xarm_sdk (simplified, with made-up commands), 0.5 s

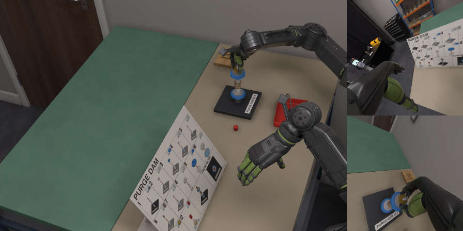R 394 -561 195, 0 1 -100, 5 -100 -1, 18, tips 13 29 124, 24 63 126, 6 60 125, -10 43 56, -22 42 51. L 525 75 364, 0 0 -100, -100 0 0, 96, tips 15 12 123, 21 -106 124, 4 -106 125, -13 -107 122, -28 -104 102. Base. Camera 838 887 1459, -8 -71 -70, -97 21 -10
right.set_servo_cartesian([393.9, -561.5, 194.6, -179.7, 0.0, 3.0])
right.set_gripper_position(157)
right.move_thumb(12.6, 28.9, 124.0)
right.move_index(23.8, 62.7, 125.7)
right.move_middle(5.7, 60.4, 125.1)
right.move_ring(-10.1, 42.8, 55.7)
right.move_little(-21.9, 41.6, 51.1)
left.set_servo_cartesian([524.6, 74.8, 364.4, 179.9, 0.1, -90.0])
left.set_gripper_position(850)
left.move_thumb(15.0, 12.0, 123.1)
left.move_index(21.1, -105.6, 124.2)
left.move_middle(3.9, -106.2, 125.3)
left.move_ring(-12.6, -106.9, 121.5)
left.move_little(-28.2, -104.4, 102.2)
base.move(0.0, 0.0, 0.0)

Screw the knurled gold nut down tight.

right.set_servo_cartesian([398.3, -560.5, 195.0, -179.6, 0.2, 14.7])
right.set_gripper_position(249)
right.move_thumb(12.7, 22.5, 124.2)
right.move_index(23.6, 68.7, 125.8)
right.move_middle(5.5, 66.0, 125.5)
right.move_ring(-10.6, 42.3, 55.6)
right.move_little(-21.0, 40.8, 51.2)
left.set_servo_cartesian([526.0, 75.1, 363.9, 180.0, 0.1, -90.0])
base.move(0.1, 0.0, 0.0)
